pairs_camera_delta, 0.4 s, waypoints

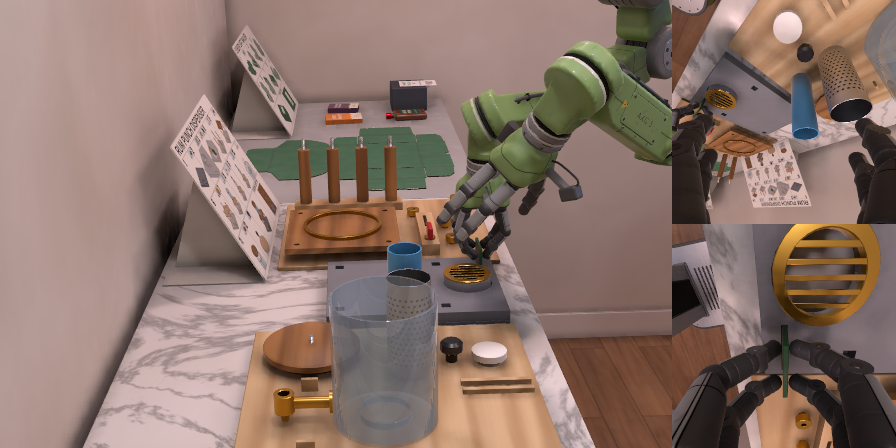R 259 41 1689, 3 87 49, -100 4 -1, 6, tips 18 -9 147, 18 13 147, -18 12 147, -18 -10 147. L 213 -17 1328, -37 64 68, -72 27 -64, 126, tips 18 74 146, 18 -74 147, -18 -74 147, -18 74 147. Base. Camera 697, -4 -94 -35

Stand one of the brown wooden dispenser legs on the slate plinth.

R: position x=-1 y=-20 z=-7 rotation rx=+0.0 ry=-0.3 rz=-0.1 grip=+36 thumb thumb_x=+0 thumb_y=-20 thumb_z=+0 index index_x=+0 index_y=+16 index_z=+0 middle middle_x=+0 middle_y=+18 middle_z=+0 ring ring_x=+0 ring_y=-19 ring_z=+0 | L: position x=+0 y=+0 z=+0 thumb thumb_x=+0 thumb_y=+0 thumb_z=+0 index index_x=+0 index_y=+0 index_z=+0 middle middle_x=+0 middle_y=+0 middle_z=+0 ring ring_x=+0 ring_y=+0 ring_z=+0 | base forward=+0 left=+0 turn_left=+0.0
